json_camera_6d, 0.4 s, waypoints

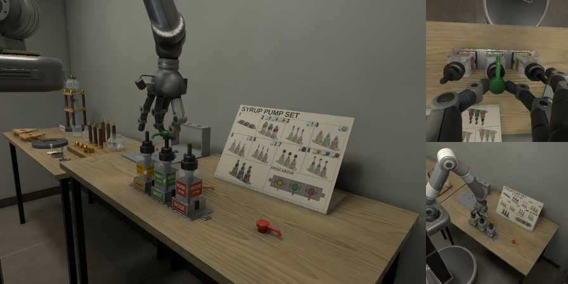R -135 -33 843, -6 96 28, -69 -24 68, 24, tips 0 -25 175, 30 95 176, 0 23 178, -30 102 174. Base. Camera 381, 3 -97 -23
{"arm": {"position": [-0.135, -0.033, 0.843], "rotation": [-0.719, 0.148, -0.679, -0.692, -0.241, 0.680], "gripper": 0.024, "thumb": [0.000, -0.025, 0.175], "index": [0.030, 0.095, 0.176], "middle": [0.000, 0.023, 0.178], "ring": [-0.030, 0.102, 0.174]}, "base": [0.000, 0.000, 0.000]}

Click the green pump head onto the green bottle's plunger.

{"arm": {"position": [-0.136, -0.024, 0.845], "rotation": [-0.719, 0.148, -0.680, -0.693, -0.241, 0.680], "gripper": 0.009, "thumb": [0.000, 0.004, 0.163], "index": [0.030, 0.095, 0.176], "middle": [0.000, -0.021, 0.154], "ring": [-0.030, 0.108, 0.170]}, "base": [0.000, 0.000, 0.000]}
